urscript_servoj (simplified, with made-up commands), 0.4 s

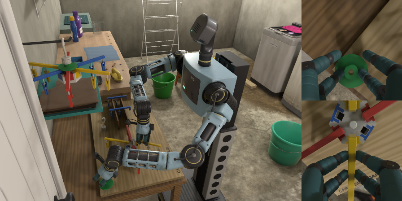R joints 77 3 -90 89 77 -89 -153, 387 81 915, -1 0 -100, -51 -86 1, 5, tips 19 -10 130, 19 11 131, -19 10 131, -19 -12 130. L joints 49 34 -47 69 -115 71 -121, 615 211 857, 26 -32 -91, -77 -63 0, 33, tips 19 25 131, 19 -24 131, -19 -20 133, -19 18 133. Torso joints 721. Base. Camera 613 944 1750, -24 -80 -54, -96 28 1
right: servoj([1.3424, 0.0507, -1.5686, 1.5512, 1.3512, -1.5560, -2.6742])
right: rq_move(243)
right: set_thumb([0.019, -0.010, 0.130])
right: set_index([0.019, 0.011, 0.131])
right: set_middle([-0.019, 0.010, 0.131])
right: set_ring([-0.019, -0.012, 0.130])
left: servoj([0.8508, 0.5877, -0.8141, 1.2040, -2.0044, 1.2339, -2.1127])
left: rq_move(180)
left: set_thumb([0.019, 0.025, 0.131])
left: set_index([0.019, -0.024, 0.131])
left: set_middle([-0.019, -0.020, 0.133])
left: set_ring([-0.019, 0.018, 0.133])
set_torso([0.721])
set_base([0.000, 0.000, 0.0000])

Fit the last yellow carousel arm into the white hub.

right: servoj([1.3427, 0.0577, -1.5681, 1.5606, 1.3515, -1.5568, -2.6716])
right: rq_move(255)
right: set_thumb([0.019, 0.008, 0.121])
right: set_index([0.019, -0.019, 0.112])
right: set_middle([-0.019, -0.019, 0.112])
right: set_ring([-0.019, 0.016, 0.114])
left: set_index([0.019, -0.025, 0.131])
left: set_middle([-0.019, -0.012, 0.131])
left: set_ring([-0.019, 0.009, 0.130])
set_base([0.000, 0.000, -0.0001])
